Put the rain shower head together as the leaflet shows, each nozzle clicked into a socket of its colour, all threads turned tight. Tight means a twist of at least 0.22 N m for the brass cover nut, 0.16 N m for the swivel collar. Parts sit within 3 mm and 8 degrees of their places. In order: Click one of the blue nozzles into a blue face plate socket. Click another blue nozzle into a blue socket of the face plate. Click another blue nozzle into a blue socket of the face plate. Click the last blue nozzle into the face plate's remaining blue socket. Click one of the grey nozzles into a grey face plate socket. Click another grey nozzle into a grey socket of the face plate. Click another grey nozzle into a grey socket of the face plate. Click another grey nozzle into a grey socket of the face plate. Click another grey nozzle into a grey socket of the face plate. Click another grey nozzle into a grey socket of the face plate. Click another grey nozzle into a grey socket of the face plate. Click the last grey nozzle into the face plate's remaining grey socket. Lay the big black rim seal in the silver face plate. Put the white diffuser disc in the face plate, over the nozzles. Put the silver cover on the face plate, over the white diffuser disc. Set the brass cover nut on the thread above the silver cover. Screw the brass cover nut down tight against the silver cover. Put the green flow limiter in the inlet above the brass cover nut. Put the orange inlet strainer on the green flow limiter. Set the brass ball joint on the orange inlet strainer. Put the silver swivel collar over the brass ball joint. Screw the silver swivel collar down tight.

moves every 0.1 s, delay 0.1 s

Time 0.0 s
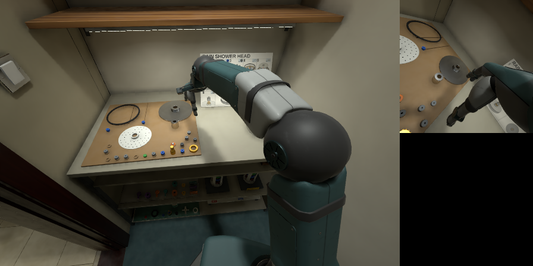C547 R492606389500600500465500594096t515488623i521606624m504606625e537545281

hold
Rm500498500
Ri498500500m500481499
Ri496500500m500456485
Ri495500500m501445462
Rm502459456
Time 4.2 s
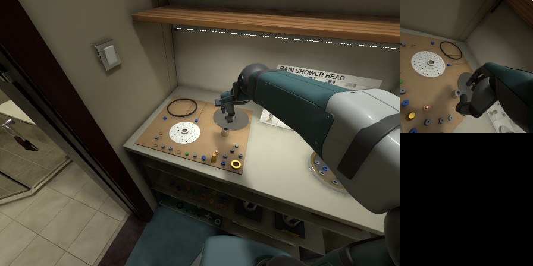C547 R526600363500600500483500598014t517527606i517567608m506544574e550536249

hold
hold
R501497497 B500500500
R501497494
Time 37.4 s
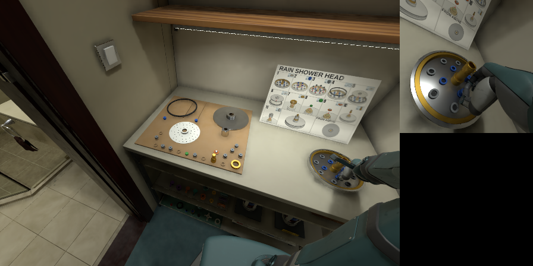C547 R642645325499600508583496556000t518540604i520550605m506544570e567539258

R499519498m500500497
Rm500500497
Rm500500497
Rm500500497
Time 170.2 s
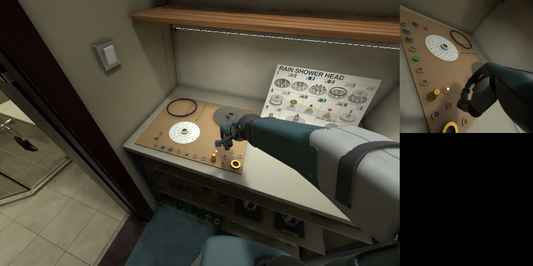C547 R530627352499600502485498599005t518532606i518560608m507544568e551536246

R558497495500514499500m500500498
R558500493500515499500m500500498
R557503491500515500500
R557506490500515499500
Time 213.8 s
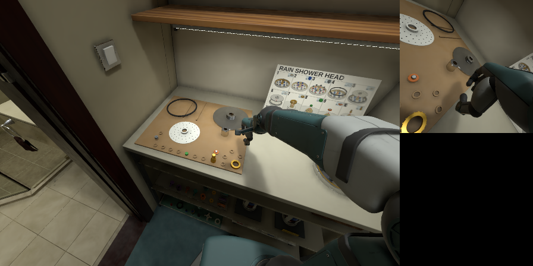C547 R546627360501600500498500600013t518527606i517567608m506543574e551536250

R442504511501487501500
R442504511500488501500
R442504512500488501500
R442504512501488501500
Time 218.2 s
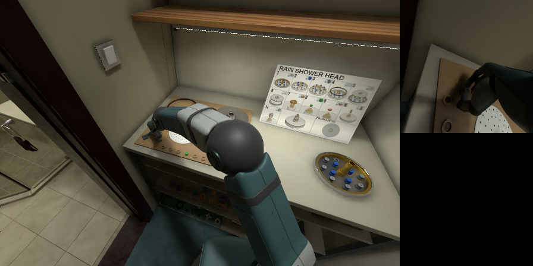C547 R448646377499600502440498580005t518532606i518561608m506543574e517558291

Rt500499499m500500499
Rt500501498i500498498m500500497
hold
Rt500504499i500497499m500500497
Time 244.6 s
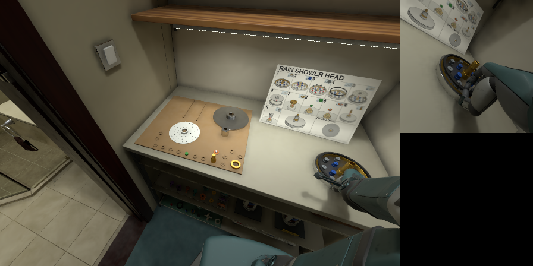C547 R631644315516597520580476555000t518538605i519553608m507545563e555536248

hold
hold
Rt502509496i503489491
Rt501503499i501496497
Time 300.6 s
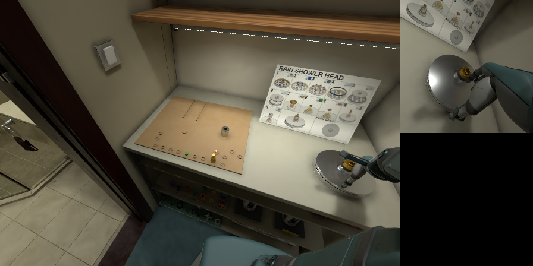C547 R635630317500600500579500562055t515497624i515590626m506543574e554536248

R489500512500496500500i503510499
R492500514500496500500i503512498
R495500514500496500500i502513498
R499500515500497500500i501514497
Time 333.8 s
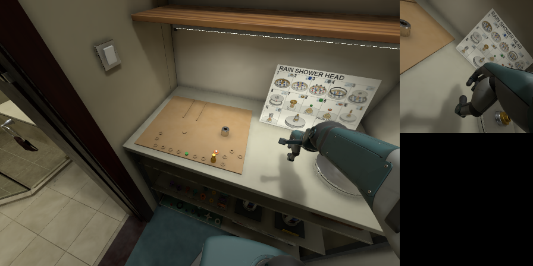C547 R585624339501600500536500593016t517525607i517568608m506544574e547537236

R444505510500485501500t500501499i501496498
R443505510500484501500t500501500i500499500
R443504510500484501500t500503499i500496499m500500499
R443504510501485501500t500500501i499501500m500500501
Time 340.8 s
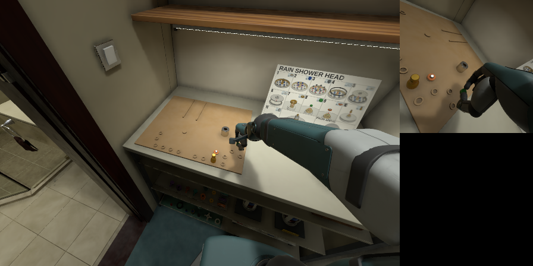C547 R548628351500600500501500600004t518531607i519556609m506544566e551536243

R558498489500515499500
R557499488500515499500
R557499487500515499500
R558499487500515499500
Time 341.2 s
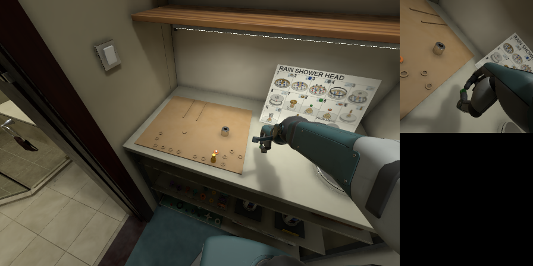C547 R568627347500600500520500598004t518531607i519556609m506544566e550536240

R558499487500515499500
R558499487499515499500
R557499486499515500500
R557499486500514499500
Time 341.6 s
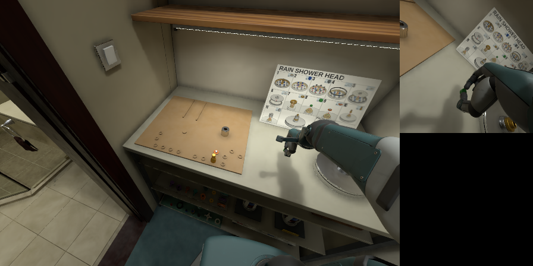C547 R590626343500600500541500591004t518531607i519556609m506544566e549536242

R557499486500514499500
R558498486500513499500
R557499486500513499500
R557499486500512499500
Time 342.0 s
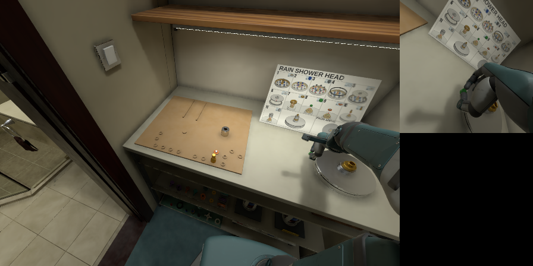C547 R613626337500600500559500581004t518531607i519556609m506544566e552536247

R557499486500512499500
R554499487500511499500
R548499487500509499500
R537501489500507499500
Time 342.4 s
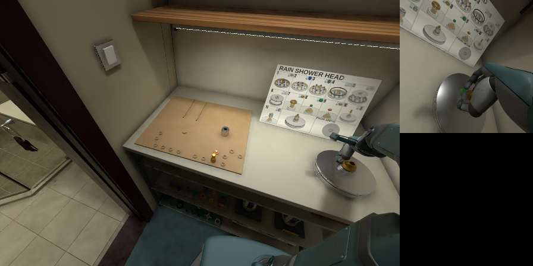C547 R636625333500600500572500569004t518531607i519556609m506544566e560537254

R524504493
R513505496499502500500
hold
R502500499500500499500
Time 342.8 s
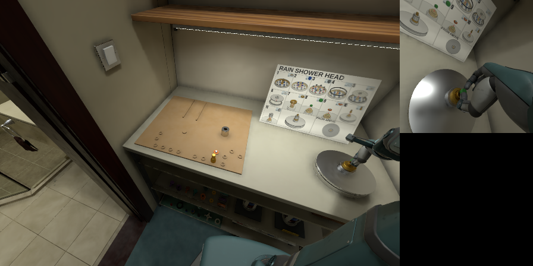C547 R647626330500600500577500564004t518531607i519556609m506544566e565538257

R500500499
hold
hold
hold
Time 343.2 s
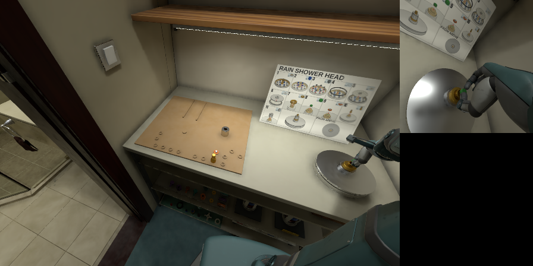C547 R647626330500600500577500564004t518531607i519556609m506544566e565538257

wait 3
R500503500
R500506500
R500507500
R500507500
hold
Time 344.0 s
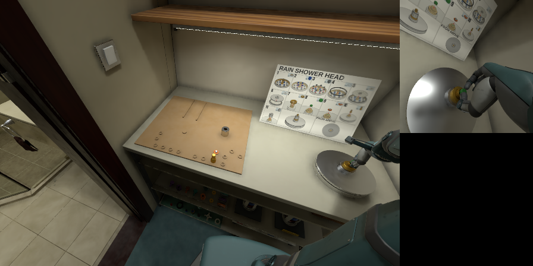C547 R647629330501600500577500564004t518531607i519556609m506544566e566538257

hold
hold
hold
Rt499501499i500497499
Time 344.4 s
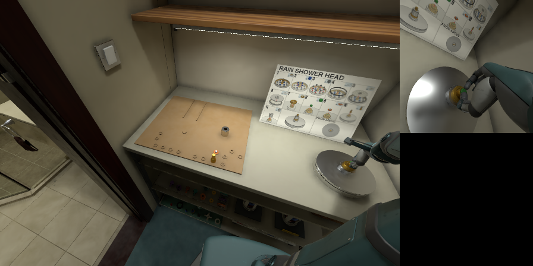C547 R647629330500600500577500564004t517531607i519556609m506544566e566538258

Rt499500500i500499500
Rt500498500i500502500
Rt500495500i500505499
Rt500493500i499512499m500500502
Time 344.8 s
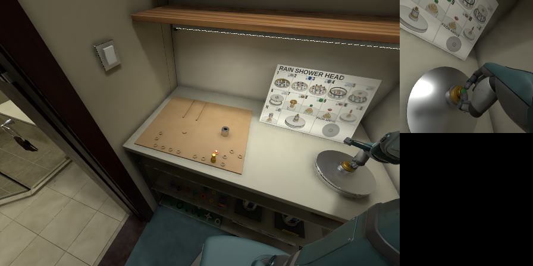C547 R647629330500600500577500564004t517531607i519557609m506544566e566538258

Rt500498499i499509499m500500505
Rm500500506
Rm500500505
R500498500m500500503
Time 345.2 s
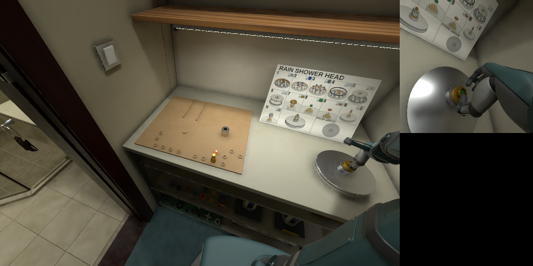C547 R647629330500600500577500564014t517527606i518567608m506544571e566538258

R500493500m500500502
R501488499500501500500
R502485497
R504486495500502501500
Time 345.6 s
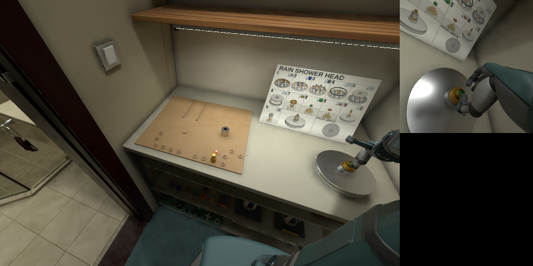C547 R647627329500600500577500564013t517527606i518567608m506544574e565538257

R505490494500502501500
R504495496
R502498498500501500500
hold
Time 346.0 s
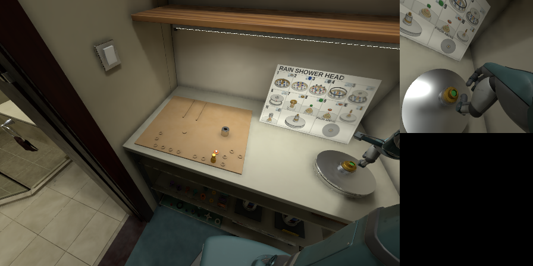C547 R649622328500600500579500562013t517527606i518567608m506544574e564538256

hold
hold
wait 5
R497494501500499500500t500496500i499503499
R490489502500498500500
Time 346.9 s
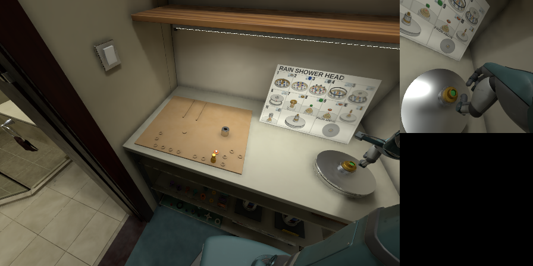C547 R649622327499600500579500562014t517527606i518567608m506544574e564538255

R475493506500495500500i499503500
R460502509500492500500
R451506512500490500500
R447507513500489500500
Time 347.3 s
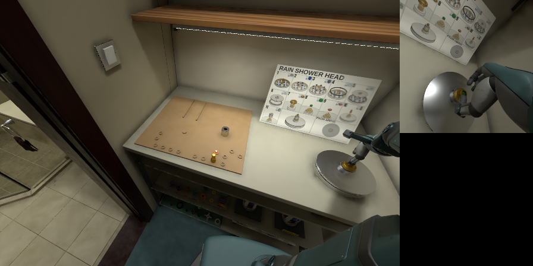C547 R634621331500600500572500570019t517523606i517571608m506544574e556537250

R447507514500489501500
R446507514500488501500
R446507514500487501500
R445507514500487501500
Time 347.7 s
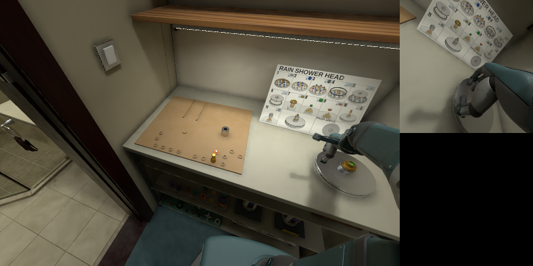C547 R614623335500600500560500580019t517523606i517571608m506544574e551536246

R445507515500486501500
R444506515500486501500
R444506515500485501500
R444507514500485501500
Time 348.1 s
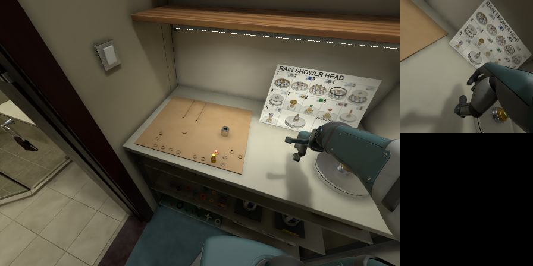C547 R589627341501600499540500592019t517523606i517571608m506544574e549536240

R444507514500485501500
R443507514501485501500
R443507515501485501500
R443507514500485501500
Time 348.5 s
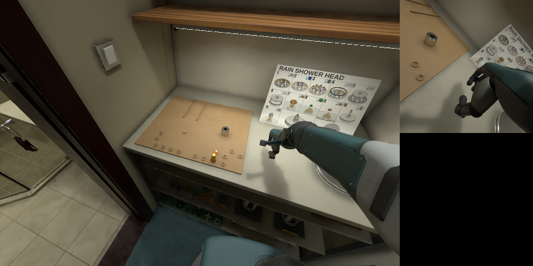C547 R570629346501600500521500598019t517523606i517571608m506544574e550536240

R443507514500485501500
R443507514500485501500
R443507513500485501500
R443507513500486501500
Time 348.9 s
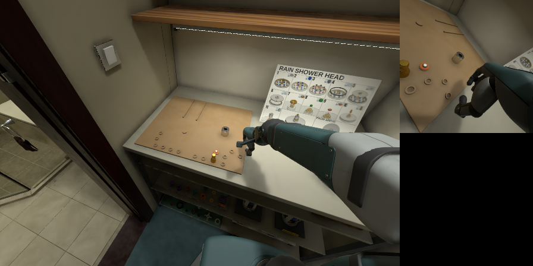C547 R547632351501600500499500600019t517523606i517571608m506544574e551536245

R448506511501488501500
R454506510501490501500
R468506507500493501500
R480507504500496501500
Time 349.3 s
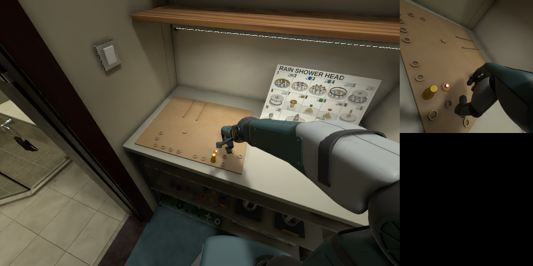C547 R528635356501600500482500598019t517523606i517571608m506544574e550537253

R490505501
hold
hold
hold
hold
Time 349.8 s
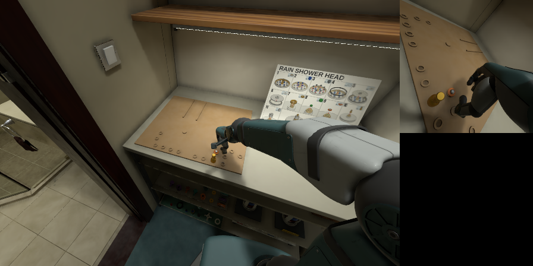C547 R524637356500600500480500598019t517523606i517571608m506544574e549537256

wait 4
R497505499500499500500
R493511499500498500500
R491516499500497500500
R491519498500497500500
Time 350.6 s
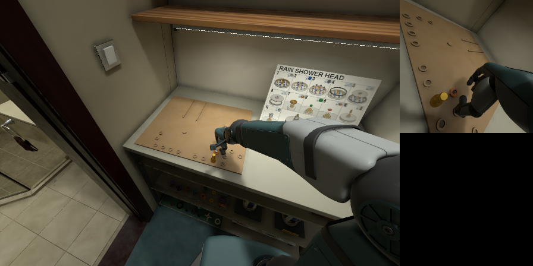C547 R523639356500600500478500598019t517523606i517571608m506544574e548537257

R494517498
R498512499
R500507500
hold
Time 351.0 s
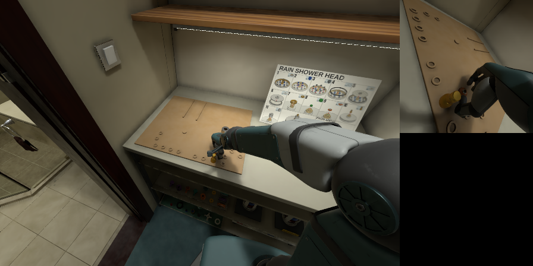C547 R520646355500600500476500597019t517523606i517571608m506544574e547538262

hold
hold
Rt500505500i500495500
hold
Ri501495500
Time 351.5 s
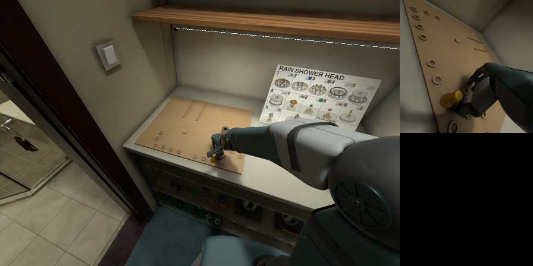C547 R520646355500600500476500597016t517525606i517568608m506544574e547538262

Ri501495500
Ri501495500
Rt500502500i500495500
Rt500503500i500495500
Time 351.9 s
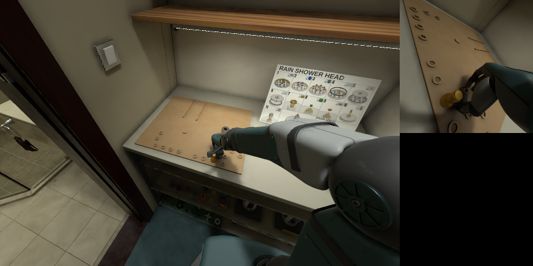C547 R520646355500600500476500597010t517528606i518562608m506544574e547538262

Rt500501500i500497500
Rt501501500i501498499
Rt501501499i501497498m500500497
hold
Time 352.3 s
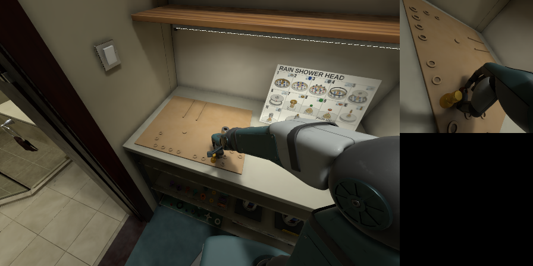C547 R520646356500600500476500597007t517530606i518560608m506544574e547538262

Rt500503499i500496498m500500497
Rm500500497
Rt500502500m500500497
Rt500501500m500500497
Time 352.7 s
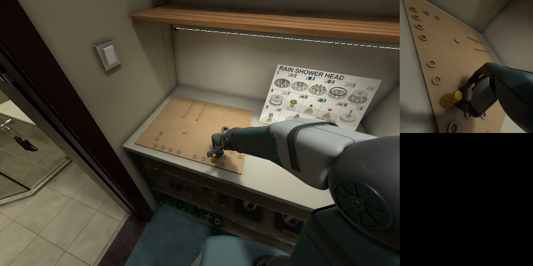C547 R520646355500600500476500597005t518532606i518560608m506544570e547538262

R500497500m500500497
R500491500
R504488499500501500500
R510489498500502500500
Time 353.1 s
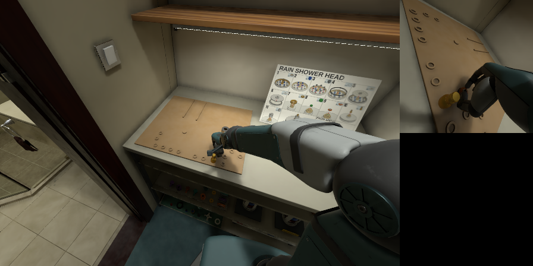C547 R520644355500600500476500597005t518532606i518560608m506544566e547538261

R522492496500505500500
R536493492500509500500
R547493490500512500500
R552493490500513500500
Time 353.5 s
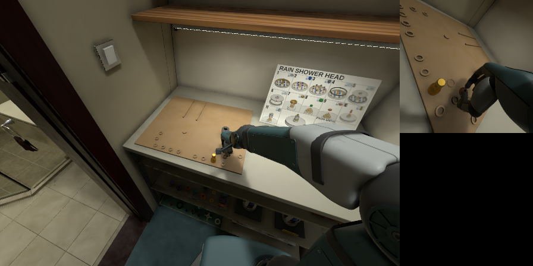C547 R534640352500600500489500599005t518532606i518560608m506544566e550537253

R555493490500514499500
R556493489500514499500
R556493489500515499500
R557493489499515499500
